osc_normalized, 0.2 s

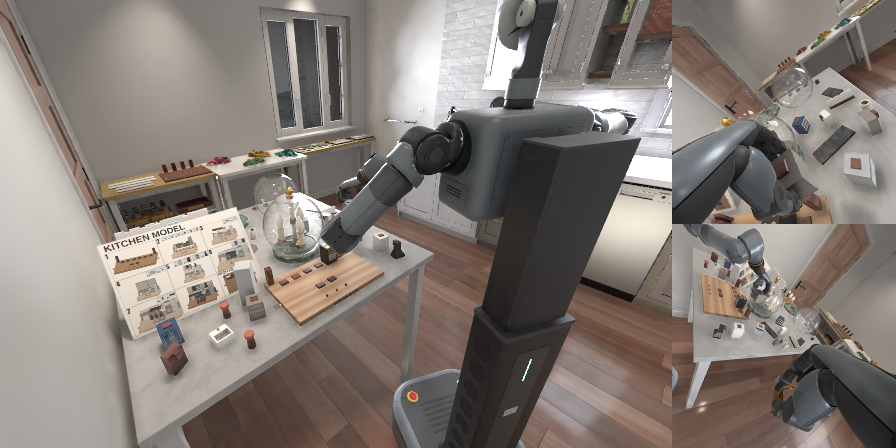R 512 -251 1205, 1 0 -100, 42 91 0, 1, tips 17 35 123, 25 60 124, 6 45 64, -14 43 56. L 470 288 1084, 9 7 -99, -74 -67 -11, 45, tips 16 -15 124, 26 -77 125, 6 -77 124, -13 -42 57. Base. Camera -527 587 1524, 87 -20 -45, -25 -97 -5

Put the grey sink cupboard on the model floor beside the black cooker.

[0.000, 0.000, 0.000, 0.000, 0.000, 0.000, 1.00, 0.000, 0.000, 0.000, 0.000, 0.000, 0.000, 0.000, 0.000, 0.000, 0.000, 0.000, 0.000, -0.195, 0.216, 0.000, 0.002, 0.008, -0.137, 0.37, 0.000, 0.000, 0.000, 0.000, 0.000, 0.000, 0.000, 0.000, 0.000, 0.000, 0.000, 0.000, 0.000, 0.000, 0.000]
